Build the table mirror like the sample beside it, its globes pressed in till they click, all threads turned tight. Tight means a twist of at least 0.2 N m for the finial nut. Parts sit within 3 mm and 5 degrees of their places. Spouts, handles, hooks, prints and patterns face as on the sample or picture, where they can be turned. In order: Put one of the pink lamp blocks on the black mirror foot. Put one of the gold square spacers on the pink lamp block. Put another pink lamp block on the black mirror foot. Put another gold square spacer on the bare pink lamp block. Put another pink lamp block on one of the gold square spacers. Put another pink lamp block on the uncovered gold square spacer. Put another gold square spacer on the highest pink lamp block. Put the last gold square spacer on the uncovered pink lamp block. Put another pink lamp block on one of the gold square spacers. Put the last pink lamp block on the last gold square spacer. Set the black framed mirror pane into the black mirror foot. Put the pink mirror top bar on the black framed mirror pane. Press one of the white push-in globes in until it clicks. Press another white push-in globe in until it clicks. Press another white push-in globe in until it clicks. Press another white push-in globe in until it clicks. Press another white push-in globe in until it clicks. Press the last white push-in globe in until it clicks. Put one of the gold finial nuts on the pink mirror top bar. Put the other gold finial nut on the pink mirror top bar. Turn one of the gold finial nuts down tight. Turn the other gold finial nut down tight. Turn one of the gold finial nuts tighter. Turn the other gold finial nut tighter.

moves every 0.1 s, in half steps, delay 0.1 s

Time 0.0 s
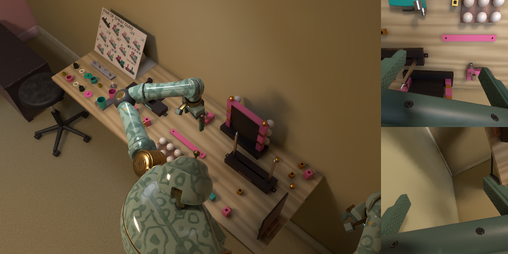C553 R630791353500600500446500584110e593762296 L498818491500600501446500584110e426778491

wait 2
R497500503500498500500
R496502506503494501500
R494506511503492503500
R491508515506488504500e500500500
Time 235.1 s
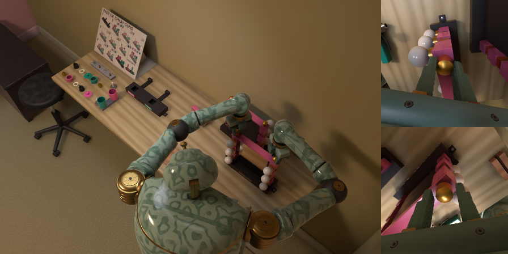C553 R586845457500600500536500407034e623798395 L549846493502600499595498530023e481799466

R499498498502392500500 L496498499502614500500e500508500
R500498498500392498500 L496498499502614500500
R500500498500390498500 L498498500500614500500
R500500498500392500500 L498498500500612500500
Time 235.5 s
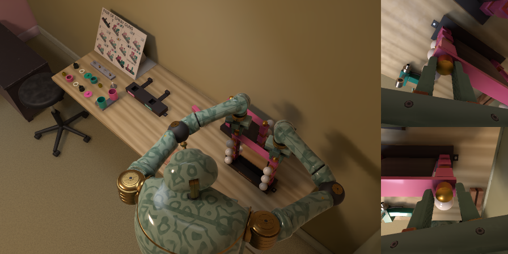C553 R586845457500600501591500459034e622803395 L548846493502600500587499451023e481802465

R499498498500392500500 L498498500500614500500
R498498500500392500500 L498498500500614500500
R498500500500392500500e489534503 L498498500500606500510
R500500498500392500500 L498498500500568500500
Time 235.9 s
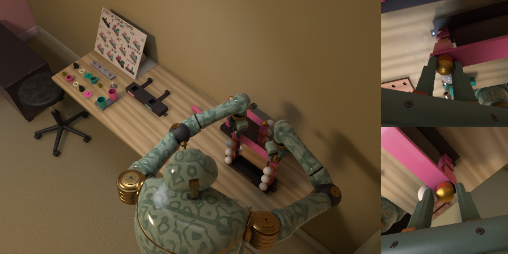C553 R586845457500600501593500536034e621808395 L548846494501600500524499403028e482804464

R500500498500392500500 L499498498500526500500
R500500500500392500500
R500500500500400500500 L500500500
R500498500500434500500
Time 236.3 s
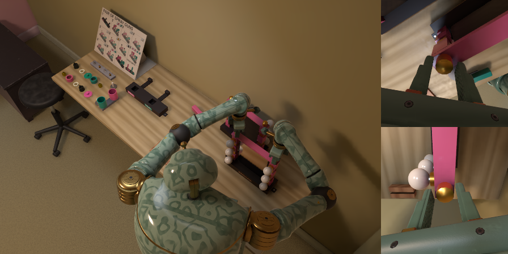C553 R587845457499600500541500591034e619815396 L548846493501600500503500400033e482805464

hold
hold
R498500500500502500466
hold
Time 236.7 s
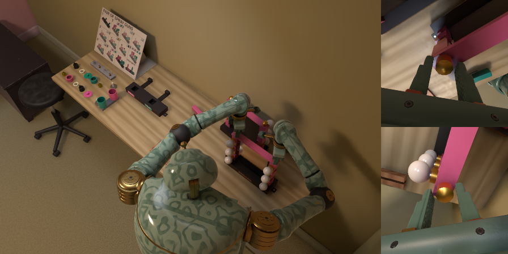C553 R587845457499600500523500597034e618817396 L548846493501600500503500400033e482805464

R500500498500500500500
hold
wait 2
R499500498500544500500e504496499 L499498498500458500500
R499500498500588500500 L499498498500414500500
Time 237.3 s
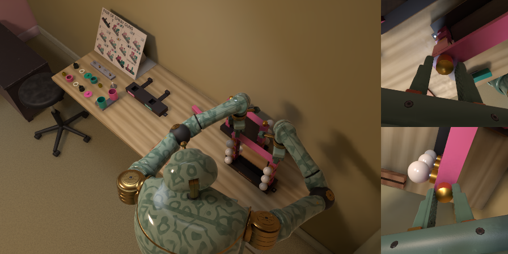C553 R587845457499600500523500597024e618817396 L548846494501600500504500400033e482805464

R499500498500608500500 L500498498500392500500
R499500498500608500500 L502498499500390500500
R499500498500608500500 L500500498500392500500e495484505
R499500498498610500500 L500500498500392500500
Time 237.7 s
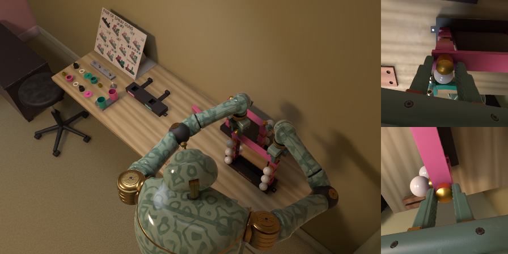C553 R587845457499600501579500561024e620812395 L548846493501600500566499425033e482803465

R499500498498610500500 L500498498500392498500
R499500498498610500500e506476499 L500498498500392498500
R499500498500610500500 L500498500500392500500
R499500498500610500500 L500498500500390500500
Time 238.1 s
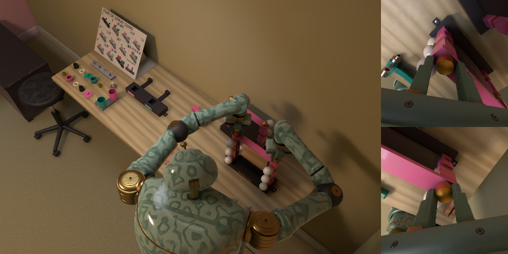C553 R586845457500600501599500487024e622806395 L548846493502600500600498494033e480801466

R499500498500608500500 L500498500500392500500
R498500500500608500500 L500500500498392500500
R498500500500608500500 L500498500498392500500
R498500500500608500500 L500498498500392500500
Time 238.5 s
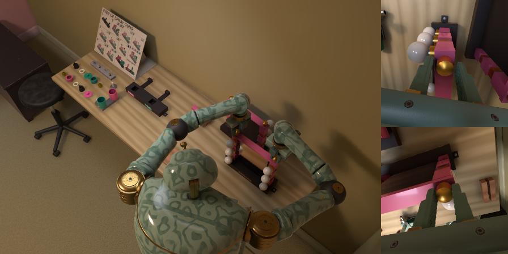C553 R586845457500600501560501420024e623800395 L548846493502600500575499566033e480798466

R498500500500608502500 L498500500500392500500e495480503
R498500500500608502500 L500498500500398500466
R500500500500608500500 L500498502500436500500
R500498500500610500500 L500498498500476500500
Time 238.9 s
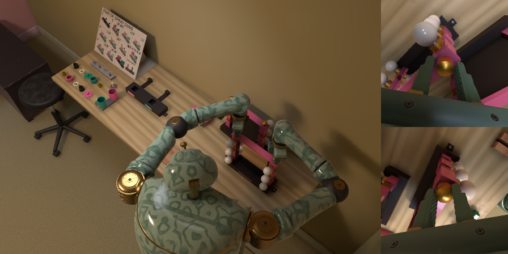C553 R586845457500600501487501401024e623795395 L548846493501600501508499600024e480795467

R500498500500608500500
R500498500500608500500
R500498500500608500500
R500498498500608500500
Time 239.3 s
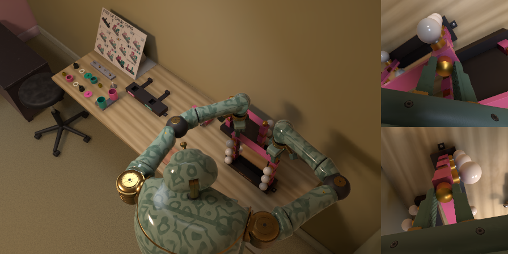C553 R586846457500600501420501439024e623790395 L548846493501600501497499600024e480794466

R500498498500608500500
R500500498500608500500
R500500498500608500500
R500500498500610500500
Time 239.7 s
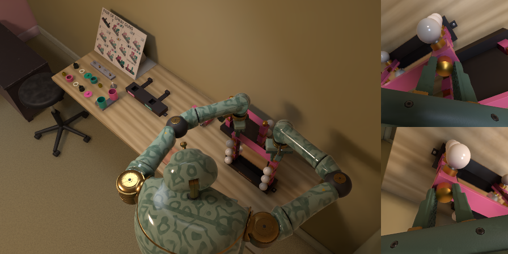C553 R587846457500600500401500513024e623785395 L548846493501600501497499600024e480794466

R500498498500610500500
R500498498500608500500
R500498498500608500500
R500498498500608500500
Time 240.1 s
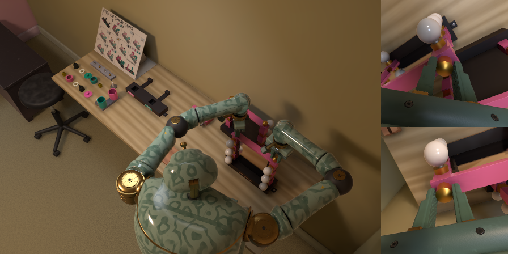C553 R587846457500600500440500580024e622780395 L548846493501600501497499600024e480794466

R500498498500608500500
R500498498500602500510
R500498498500564500500
R500498498500524500500
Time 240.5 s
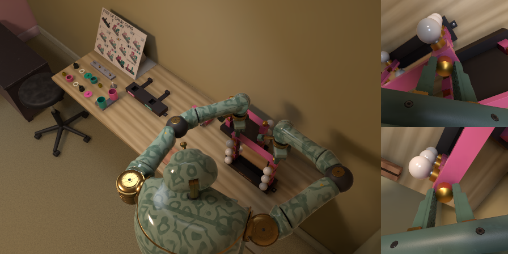C553 R587846457500600500512500599034e621774395 L548846493501600501497499600024e480794466

hold
R499500498
hold
hold
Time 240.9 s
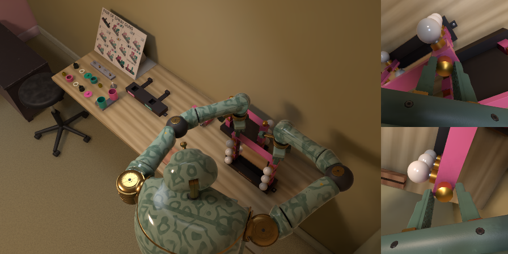C553 R587846457500600500523500597034e620774395 L548846493501600501497499600024e480794466

hold
R500498500500456500500 L500498498500540500500
R500498500500412500500 L500498498500580500500
R500500500500394500500 L500498498500600500500
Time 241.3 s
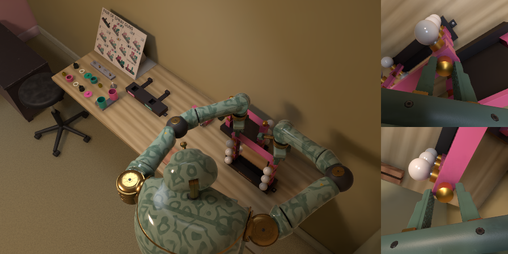C553 R587846457500600500502500600034e621774395 L548846493501600501516499599024e480795466

R500500500500392500500 L501498496500602500500
R500500500500392500500 L499498496500600500500
R499498498500390500500 L499498496500602500500
R499498498500392500500 L499498496500602500500
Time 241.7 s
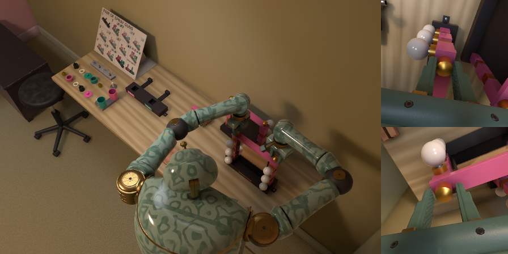C553 R587846458500600500431500573034e622780395 L548846493502600500578498563024e480798466

R499498498500392500500 L499498496500602500500
R499500498500392500500 L499498496500600500500
R499500498500392500500 L497498495500594500500
R497498497500392500500 L497498495500562500500
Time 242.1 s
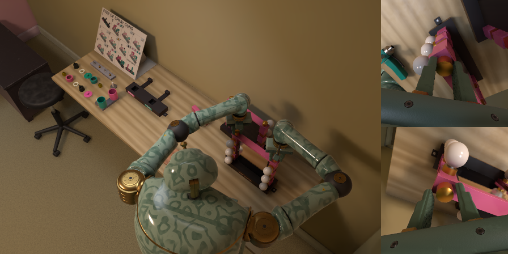C553 R587846457500600500400500503034e623785395 L548846493502600500600498496024e481801466

R497498497500392500500
R496498499500392500500
R498498500500392500500
R499498498500392500500
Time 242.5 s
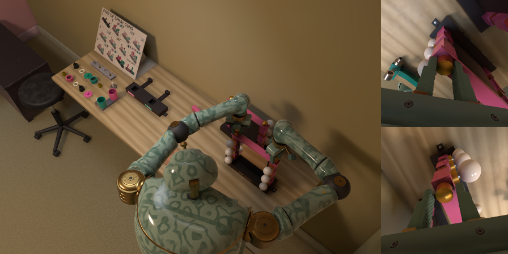C553 R586846457500600500427500431034e623790395 L548846493502600500597498478024e481802465

R499500498500392500500
R499500498500390500500
R499498498500392500500
R499498498502392500500
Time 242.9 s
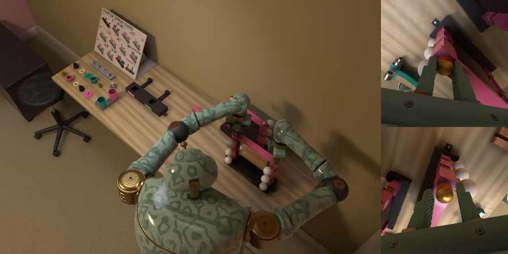C553 R586846457500600500497500400034e623795395 L548846493502600500597498478023e481802465

R499498498502392500500
R499500498500390500500
R499498498500392500500
R499498498500392500500
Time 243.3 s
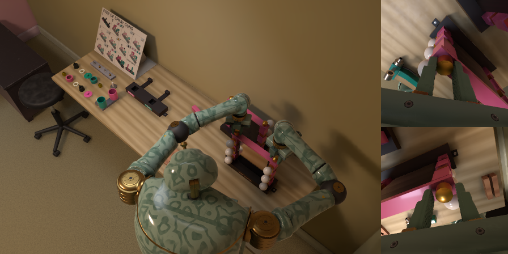C553 R586846457500600500569501428034e623800395 L548846493502600500597498477023e481802466

R499498498500392500500e494532501
R499500498500392500500
R499500498502392500500
R500498498502392500500
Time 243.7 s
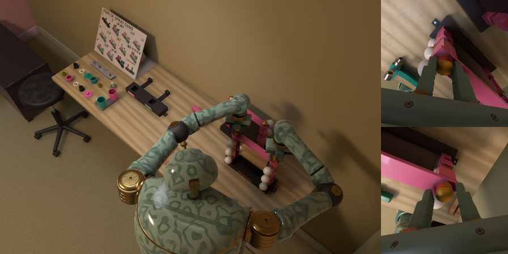C553 R586846457499600500600501497034e622806395 L548846493502600500597498477023e481802465

R500498498500392498500
R500498500500392498500
R498498500500392500500
R498498500500392500500e486534507
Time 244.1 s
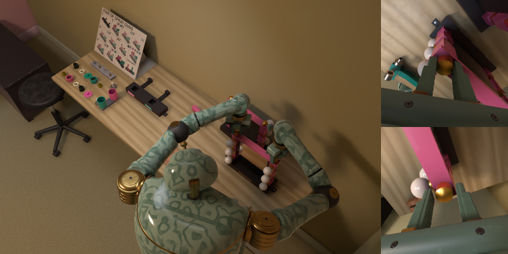C553 R587845457500600501573500569034e620811395 L548846493502600500597498477023e481802465

R500500498500400500500
R499500498500436500500
R498498500500476500500
hold
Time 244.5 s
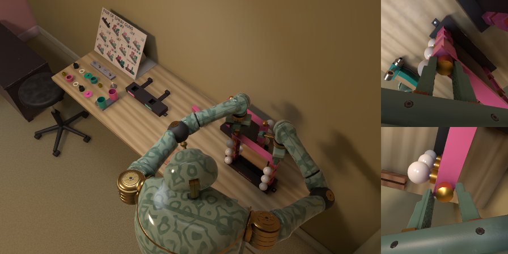C553 R587846457499600500523500597034e618817396 L548846493502600500597498477023e481802466

R499498498500500500466
hold
R499498498
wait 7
R497496497500544500500
